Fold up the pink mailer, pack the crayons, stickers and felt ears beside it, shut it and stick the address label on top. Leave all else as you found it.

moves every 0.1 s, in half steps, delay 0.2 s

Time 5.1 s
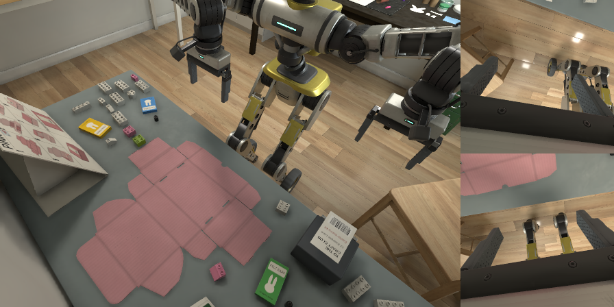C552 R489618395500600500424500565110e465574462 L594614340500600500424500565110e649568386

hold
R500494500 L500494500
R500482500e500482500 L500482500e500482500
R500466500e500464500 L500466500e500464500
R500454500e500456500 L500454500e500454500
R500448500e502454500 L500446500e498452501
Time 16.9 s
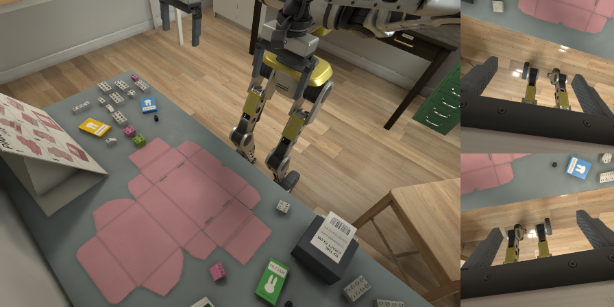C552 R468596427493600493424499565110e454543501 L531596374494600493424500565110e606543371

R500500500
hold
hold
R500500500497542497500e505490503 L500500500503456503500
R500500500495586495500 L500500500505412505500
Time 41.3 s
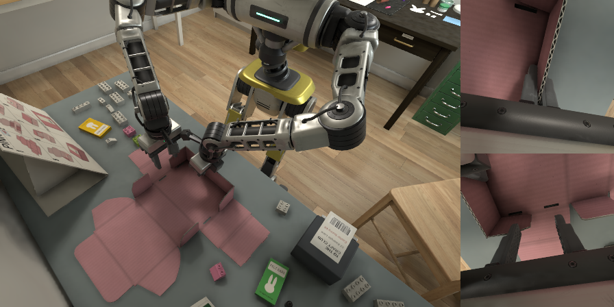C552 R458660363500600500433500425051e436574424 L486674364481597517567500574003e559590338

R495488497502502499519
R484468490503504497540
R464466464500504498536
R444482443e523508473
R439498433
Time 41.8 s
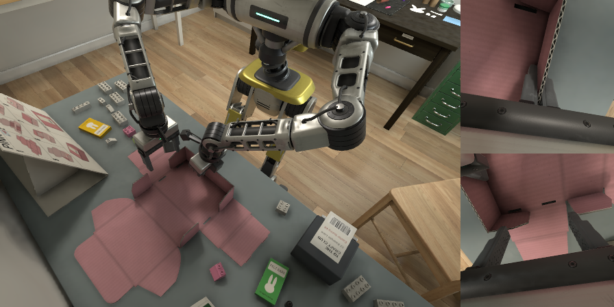C552 R456655361501600501432501427092e436574425 L485674363480597517567501574003e559590338

R439508433
R456528454
R479552478
R494570492
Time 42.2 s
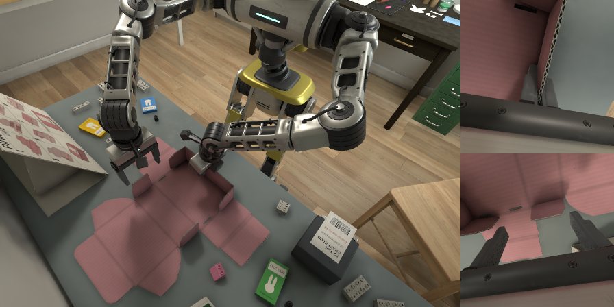C552 R443655348501600501432502427092e443579417 L485674363480597517567501574003e559590338

R500578498
R501562502
R503534505
R505510505500500500500
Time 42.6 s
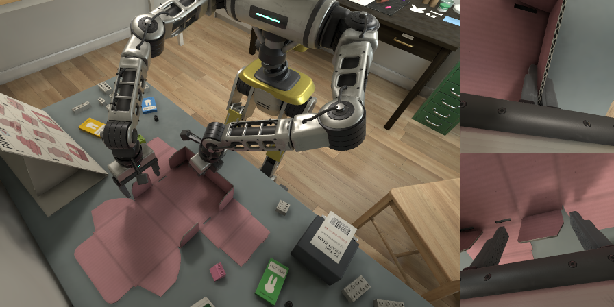C552 R443669347501600501432502427092e448589414 L485674363480597517567501574003e559590338

R510494511500500500497e484478506
R511478513502500499500
R516468517505500495496
R520464519505500495500
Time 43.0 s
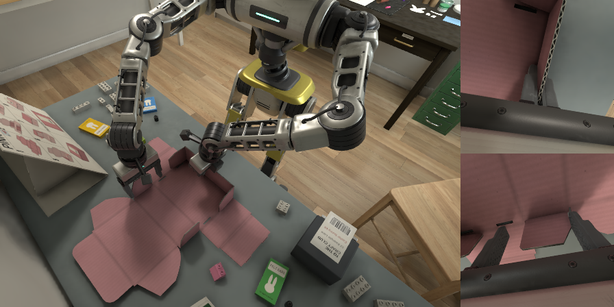C552 R444670348500600500432500427090e447589415 L485674363481597517567500574003e559590338

R525466525505498495494
R528472528508498494500
R529478530508500494495
R531486533
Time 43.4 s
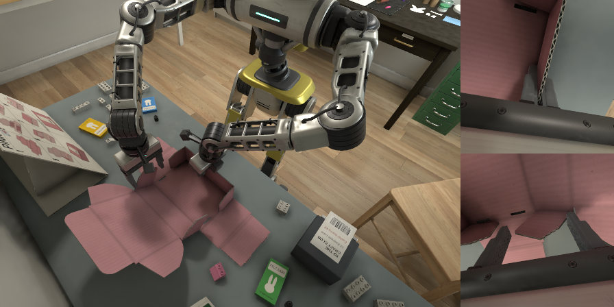C552 R447662352502600502432503427083e442583418 L485674363481597517567500574003e559590338

R531494533505500495494
R528500530e488486514
R526504529505500497497e491488510
R528508530e491492512
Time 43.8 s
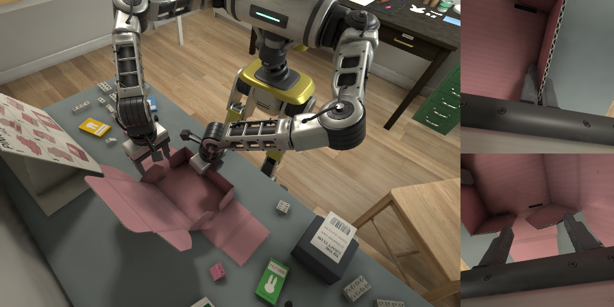C552 R452657358503600503432505427074e438578422 L485674364480597517567501574003e559590338

R526510527e491494512
R524514527e494494507
R523518524
R517516521
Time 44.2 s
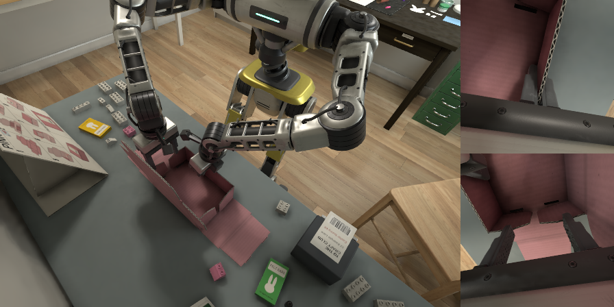C552 R458658363504600504432505427072e436575424 L485674364480597517567501574003e559591338

R513512514
R510514511500498500500
R505516505497498503500
hold
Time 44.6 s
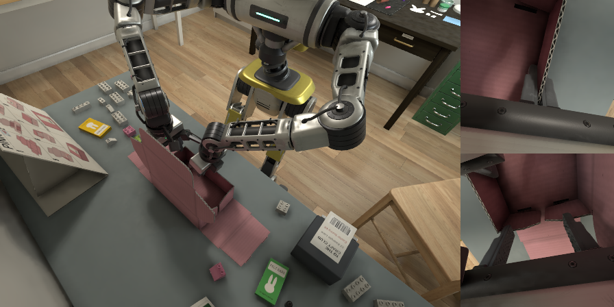C552 R460659366503600503432504427073e435574425 L485674364480597517567501574003e559590338

hold
R501516502500500498500
hold
hold
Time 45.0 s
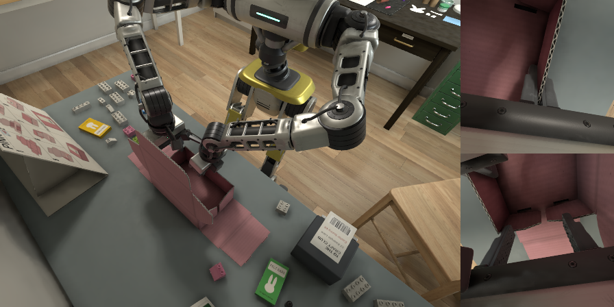C552 R461659366501600501432501427071e435573426 L485674364480597517567501574003e559590338

R501516502502500500500 L500514498
L500506498500498498519
hold
L500504498
L500502500500500500500
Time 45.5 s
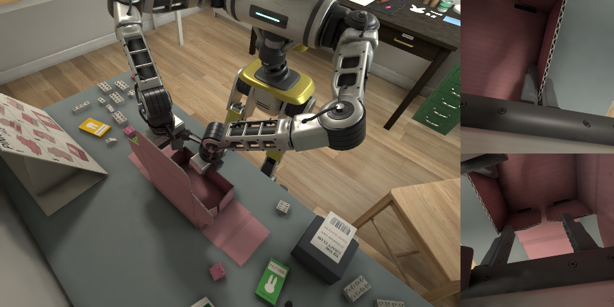C552 R461659366501600501432501427071e435573426 L485674363481597517567500574007e559590338

L500494498
L510460492
L518424484
L521410481e539444485
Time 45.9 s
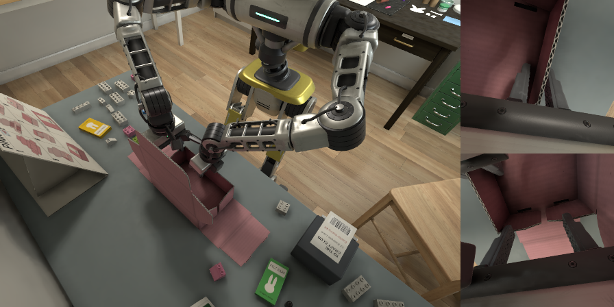C552 R461659366501600501432501427072e435573426 L486674363481597517567500574022e560590338

L521416481500498498497e534448488
L527446476501486496497e535466492
L532478471502474492500e530480495
L536494470501468490500
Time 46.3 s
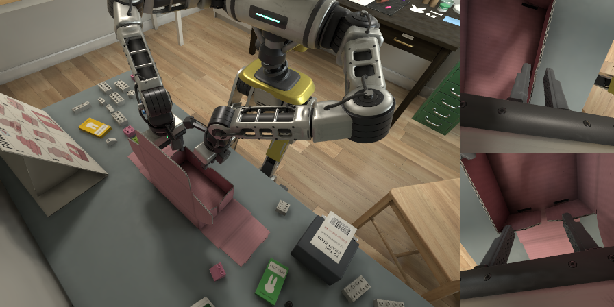C552 R461659366501600501432502427072e435573426 L490656360481597516566500575019e567580335

L536498470501466490496
L535496470501466490500
L535496470501466490500
L535496468499468489500
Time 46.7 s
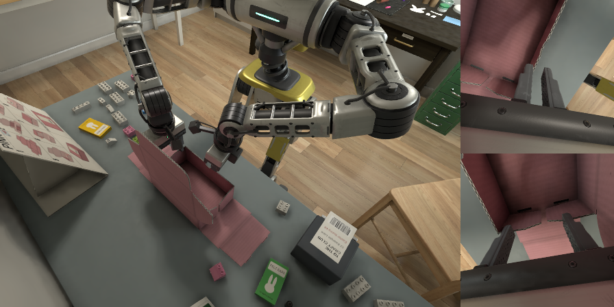C552 R461659366501600501432502427072e435573426 L498652353483598513547497588015e574576334

L537496468499468489496
L533496467501466490500e520484501
L532498465501466490500
L530500462500466494500
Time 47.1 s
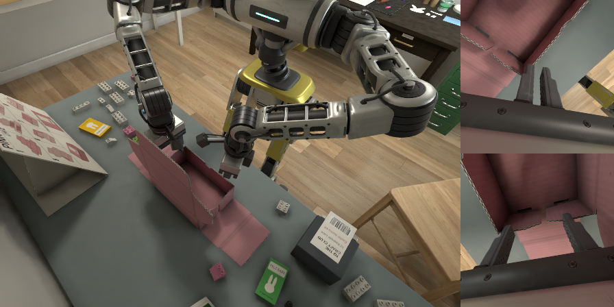C552 R461659366501600501432502427072e435573426 L505651347487599509527494596011e580574334

L531504458497466495500
L528506455497466497500
L526508453496466499497
L525510451494466499500
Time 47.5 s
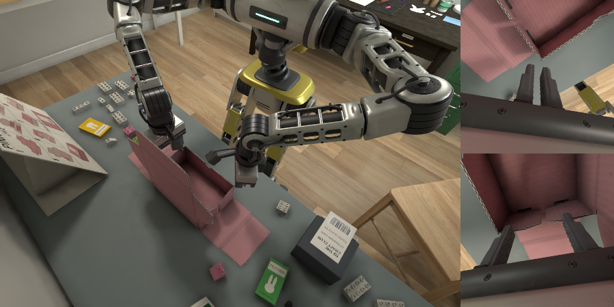C552 R461659366501600501432502427072e435573426 L513651338491599505497494600011e586572334

L525510449494466499497
L523510450496466501500
L523510450496466501495
L523512450494466499500e506496501
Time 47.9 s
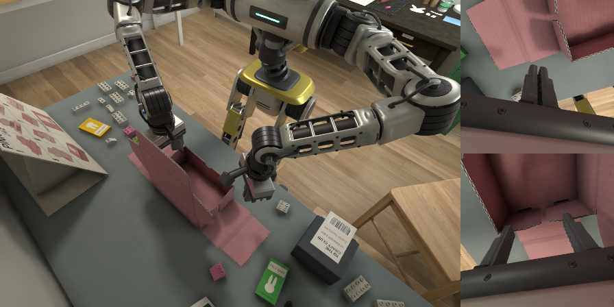C552 R461659366501600501432502427072e435573426 L519652328492600500471498596003e591573334

L522514448494466499500
L520518439495468503500
L520526429496468507500
L519534418496466509500
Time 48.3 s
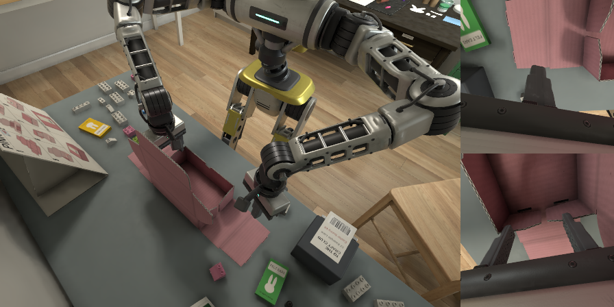C552 R461659366501600501432502427072e435573426 L523654318492600494450501587000e593573335

L514538419496468509500
L506524450497482505500
L502508482
hold
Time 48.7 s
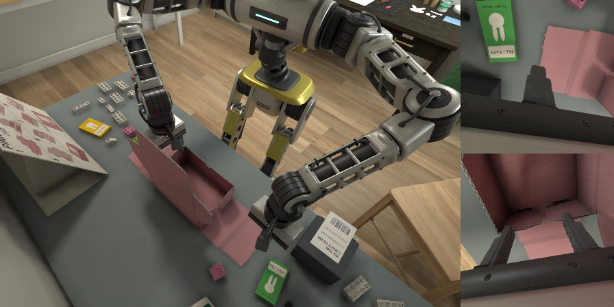C552 R461659366501600501432502427072e435573426 L528661300489599488428500569000e594579335

hold
hold
hold
L496526501506500493500
L493550502514502487500
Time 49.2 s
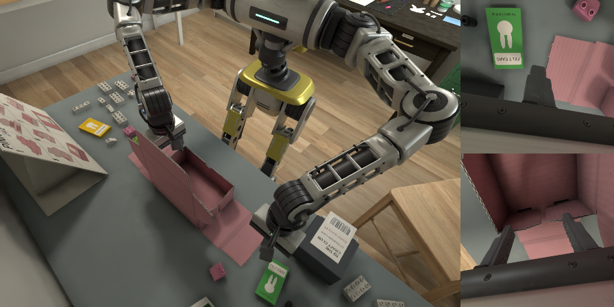C552 R461659366501600501432502427072e435573426 L528662298488598487426500568000e594579335

R501516502 L493560504518502484500
L495554503516500485500e438532499
L493538502508500492500
L493518504503500497500
